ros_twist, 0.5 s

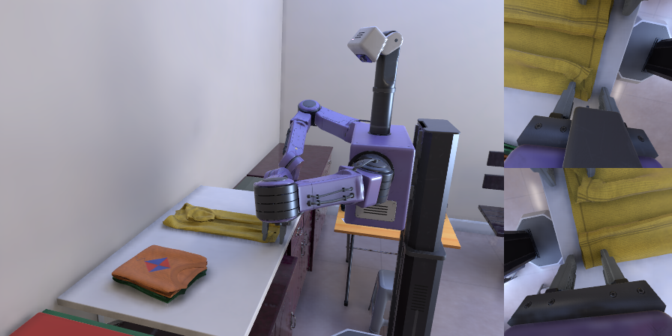R 352 -23 17, 9 19 -98, 100 -1 9, 47. L 352 115 16, 8 -12 -99, -100 0 -8, 46. Base. Camera 99 1202 610, 28 -91 -30, -96 -29 0

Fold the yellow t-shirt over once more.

right_twist: {linear: {x: 0.003, y: 0.001, z: 0.000}, angular: {x: 0.00, y: 0.00, z: 0.00}}
right_gripper: {position: 0.034}
left_twist: {linear: {x: 0.002, y: 0.001, z: 0.000}, angular: {x: 0.00, y: 0.00, z: -0.02}}
left_gripper: {position: 0.033}
cmd_vel: {linear: {x: 0.000, y: 0.000}, angular: {z: 0.000}}
